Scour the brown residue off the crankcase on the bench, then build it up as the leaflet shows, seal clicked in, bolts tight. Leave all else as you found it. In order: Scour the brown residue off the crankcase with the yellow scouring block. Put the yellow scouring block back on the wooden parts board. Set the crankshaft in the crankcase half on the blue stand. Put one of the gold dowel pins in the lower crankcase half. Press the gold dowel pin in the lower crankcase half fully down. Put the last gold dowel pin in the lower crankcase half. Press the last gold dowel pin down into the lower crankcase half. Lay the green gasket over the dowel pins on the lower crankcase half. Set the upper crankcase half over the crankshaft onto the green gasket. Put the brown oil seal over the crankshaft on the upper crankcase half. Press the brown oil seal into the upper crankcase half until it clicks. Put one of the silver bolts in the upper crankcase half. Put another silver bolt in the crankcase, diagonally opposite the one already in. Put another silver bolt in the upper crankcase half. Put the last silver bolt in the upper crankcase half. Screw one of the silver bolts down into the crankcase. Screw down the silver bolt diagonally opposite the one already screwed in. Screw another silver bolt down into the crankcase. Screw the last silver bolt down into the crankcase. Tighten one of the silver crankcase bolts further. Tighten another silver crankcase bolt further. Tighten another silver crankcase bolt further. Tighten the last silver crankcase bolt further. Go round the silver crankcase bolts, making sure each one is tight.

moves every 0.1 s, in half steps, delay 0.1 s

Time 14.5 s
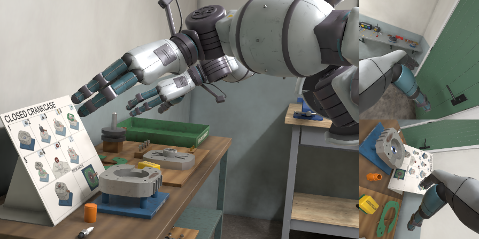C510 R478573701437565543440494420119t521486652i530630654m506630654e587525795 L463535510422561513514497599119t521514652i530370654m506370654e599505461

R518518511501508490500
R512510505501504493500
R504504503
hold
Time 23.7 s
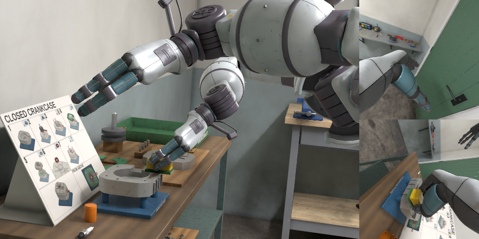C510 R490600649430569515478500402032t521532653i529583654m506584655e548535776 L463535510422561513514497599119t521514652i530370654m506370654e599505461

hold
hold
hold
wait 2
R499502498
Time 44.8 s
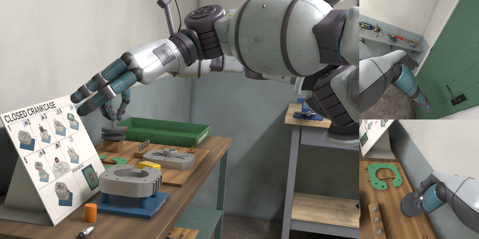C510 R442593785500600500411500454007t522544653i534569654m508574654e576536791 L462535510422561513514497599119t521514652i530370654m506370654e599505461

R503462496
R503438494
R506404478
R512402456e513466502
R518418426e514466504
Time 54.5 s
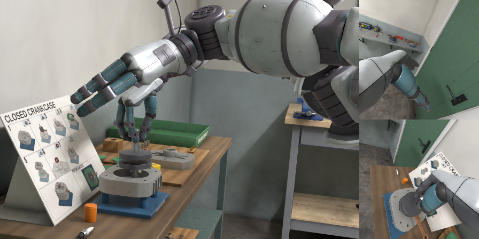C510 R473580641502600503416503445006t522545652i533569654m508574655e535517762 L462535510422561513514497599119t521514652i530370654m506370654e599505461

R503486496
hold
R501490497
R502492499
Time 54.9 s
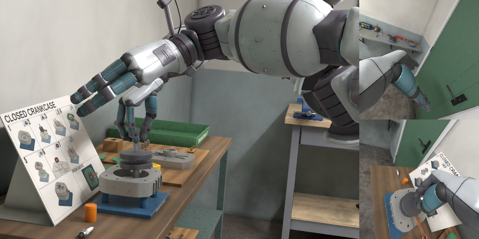C510 R473580641502600503416503445006t522545652i533569654m508574655e534517762 L462535510422561513514497599119t521514652i530370654m506370654e599505461

R502496499
R503496501
R502496503
R501494502
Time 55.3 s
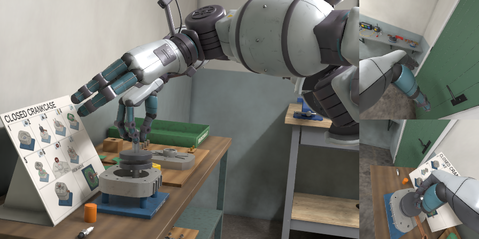C510 R473581641501600503416503445006t522545652i533569654m508574655e534517762 L463535510422561513514497599119t521514652i530370654m506370654e599505461

R499492498
hold
R498490497
R498488497
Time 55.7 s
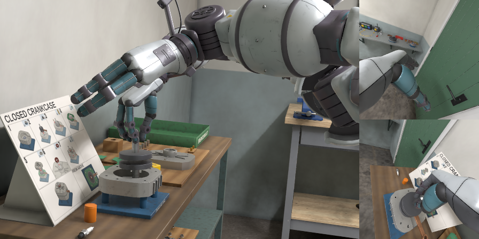C510 R473581641502600503416503445006t522545652i533569654m508574655e534518762 L462535510422561513514497599119t521514652i530370654m506370654e599505461

hold
R500486500
R498486501
R500488500
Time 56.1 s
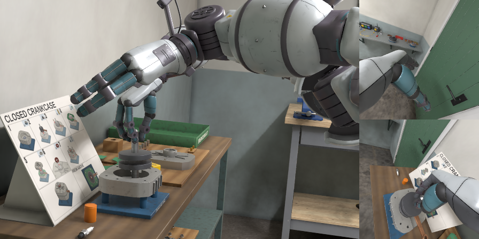C510 R473580640502600503416503445006t522545652i533569654m508574655e534517762 L462535510422561513514497599119t521514652i530370654m506370654e599505461

R502492499
R503494498
R502496499
R504496500
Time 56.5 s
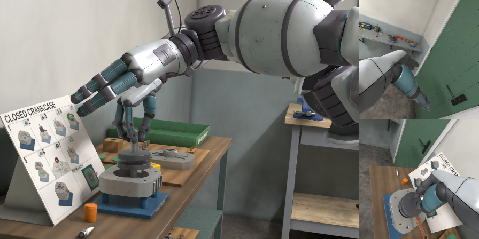C510 R472581640501600503416503445006t522545652i533569654m508574655e534518762 L462535510422561513514497599119t521514652i530370654m506370654e599505461

R504494503
R499492503
hold
R499490503
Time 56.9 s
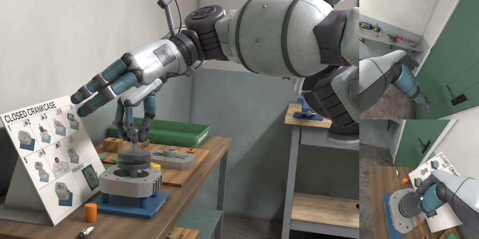C510 R472581641501600503416503445006t522545652i533569654m508574655e534518762 L462535510422561513514497599119t521514652i530370654m506370654e599505461

R502488503
hold
R503486501
R503486501
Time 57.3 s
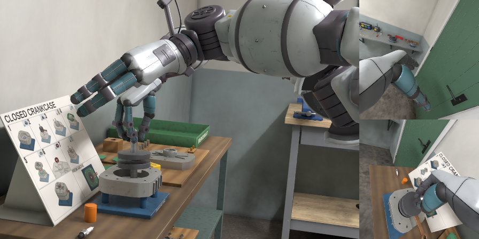C510 R472580641502600503416503445006t522545652i533569654m508574655e534518762 L462535510422561513514497599119t521514652i530370654m506370654e599505461

R501488502
R501490502
R500494500
R502496499
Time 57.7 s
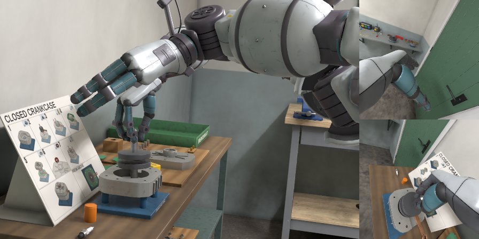C510 R472580641502600503416503445006t522545652i533569654m508574655e534518762 L462535510422561513514497599119t521514652i530370654m506370654e599505461

hold
R504494500
R503490501
R504490503
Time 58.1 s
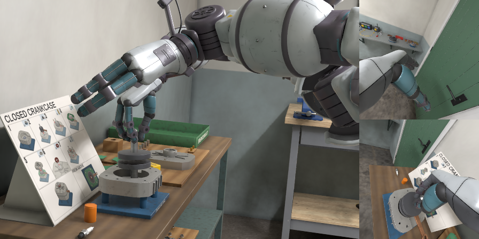C510 R472581641502600503416503445006t522545652i533569654m508574655e534518762 L462535510422561513514497599119t521514652i530370654m506370654e599505461

hold
R504488503
R504488500
hold
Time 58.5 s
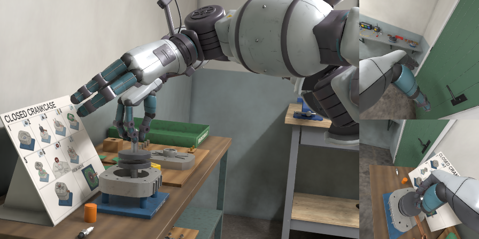C510 R473580642502600503416503445006t522545652i533569654m508574655e535518763 L462535510422561513514497599119t521514652i530370654m506370654e599505461

R506486499
hold
R503490498
R501492497
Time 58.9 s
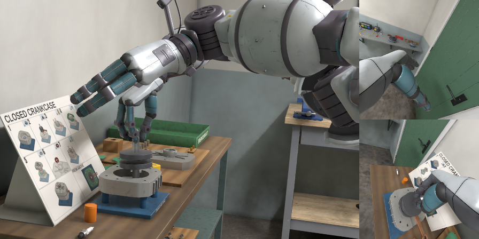C510 R473580642502600503416503445006t522545652i533569654m508574655e535518763 L462535510422561513514497599119t521514652i530370654m506370654e599505461

R501496497
hold
R501496502
R502492503
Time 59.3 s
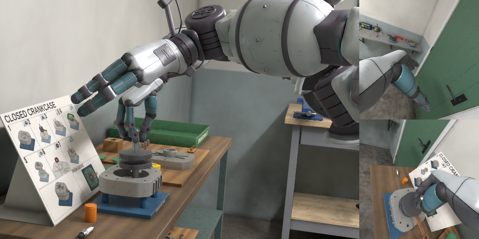C510 R473581641502600503416503445006t522545652i533569654m508574655e534518763 L463535510422561513514497599119t521514652i530370654m506370654e599505461

R504490500
R503492498
R503490496
R503488496
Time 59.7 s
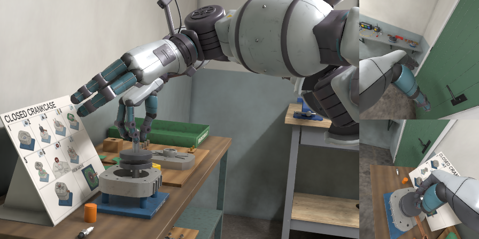C510 R473580641502600503416503445006t522545652i533569654m508574655e535518763 L462535510422561513514497599119t521514652i530370654m506370654e599505461

R504488495
R502486495
R503486496
R502490499
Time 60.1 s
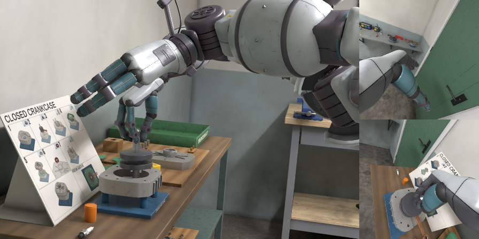C510 R474580641502600503416503445006t522545652i533569654m508574655e534518762 L462535510422561513514497599119t521514652i530370654m506370654e599505461

R503492501
R503494501
hold
R501494502
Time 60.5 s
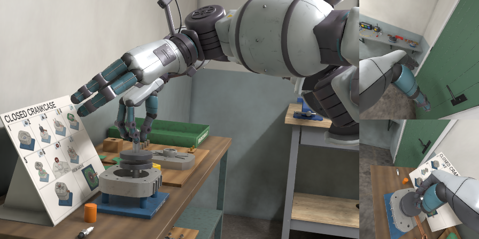C510 R474580641501600503416503445006t522545652i533569654m508574655e534519762 L463535510422561513514497599119t521514652i530370654m506370654e599505461

R500492500
R501490497
R500490496
R500488496
R498488497
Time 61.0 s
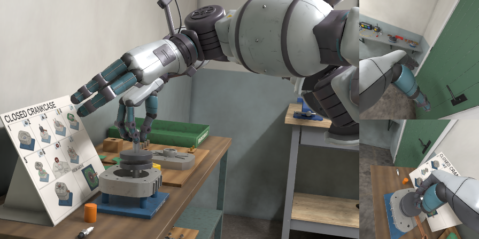C510 R474580640502600503416503445006t522545652i533569654m508574655e534519762 L462535510422561513514497599119t521514652i530370654m506370654e599505461

hold
R499486498
hold
R502490499
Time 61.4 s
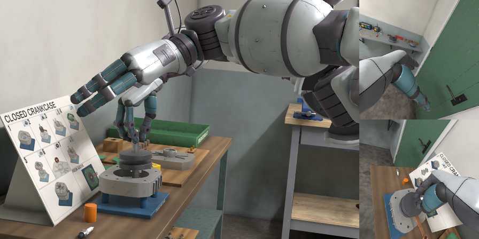C510 R473580640502600503416503445006t522545652i533569654m508574655e533519762 L462535510422561513514497599119t521514652i530370654m506370654e599505461

R503494498
R504496500
R503496501
R501494502
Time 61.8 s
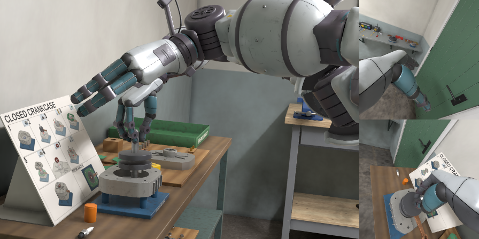C510 R473581640501600503416503445006t522545652i533569654m508574655e533519762 L462535510422561513514497599119t521514652i530370654m506370654e599505461

R498492501
R496492500
R497490499
R500488500
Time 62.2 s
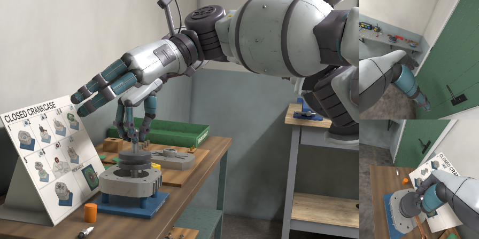C510 R473581640502600503416503445006t522545652i533569654m508574655e533519762 L462535510422561513514497599119t521514652i530370654m506370654e599505461

hold
R500488500
R498486501
R499488503
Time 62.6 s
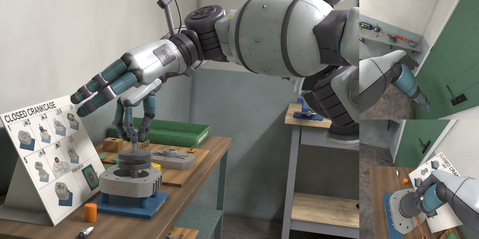C510 R472580640502600503416503445006t522545652i533569654m508574655e533519762 L462535510422561513514497599119t521514652i530370654m506370654e599505461

R500490500
R502492499
R503494498
R504494500
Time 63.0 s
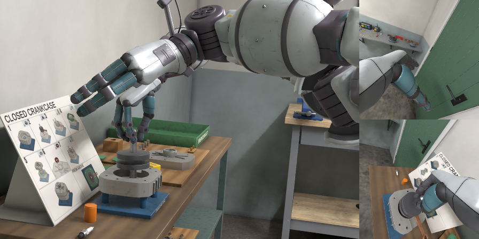C510 R472581640502600503416503445006t522545652i533569654m508574655e533519762 L462535510422561513514497599119t521514652i530370654m506370654e599505461

R504494500
R503492501
R502490503
R499490503
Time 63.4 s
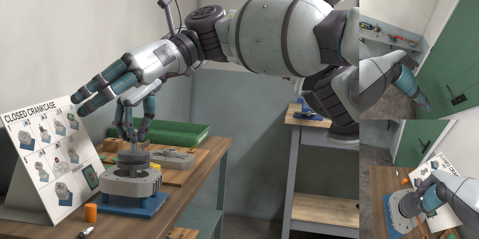C510 R472581640501600503416503445006t522545652i533569654m508574655e533519762 L462535510422561513514497599119t521514652i530370654m506370654e599505461

R499488503
R502488503
hold
R503486501
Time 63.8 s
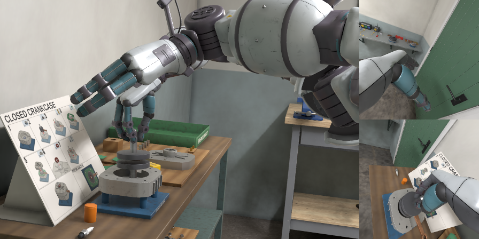C510 R472581641502600503416503445006t522545652i533569654m508574655e534519762 L462535510422561513514497599119t521514652i530370654m506370654e599505461

R501486502
R501490502
R503492501
R503494498
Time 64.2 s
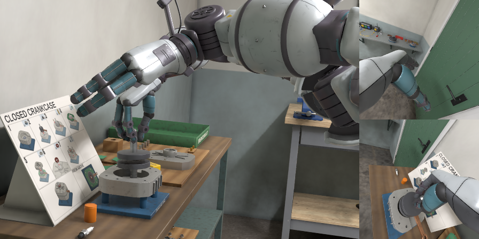C510 R472581641502600503416503445006t522545652i533569654m508574655e534520762 L462535510422561513514497599119t521514652i530370654m506370654e599505461

R502496499
hold
R503492501
R504490503
hold
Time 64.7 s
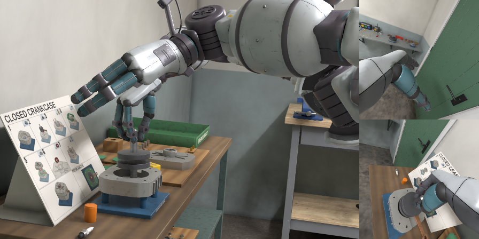C510 R472581641502600503416503445006t522545652i533569654m508574655e534520762 L462535510422561513514497599119t521514652i530370654m506370654e599505461

R502488503
R504488503
R504488500
R506486499
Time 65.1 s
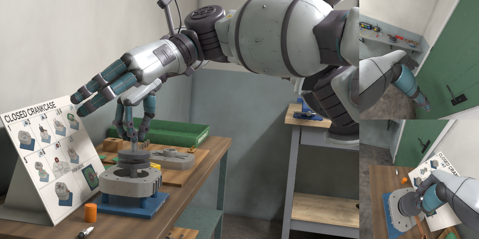C510 R472580642502600503416503445006t522545652i533569654m508574655e535520763 L462535510422561513514497599119t521514652i530370654m506370654e599505461

hold
R502490499
R502492499
R502496499
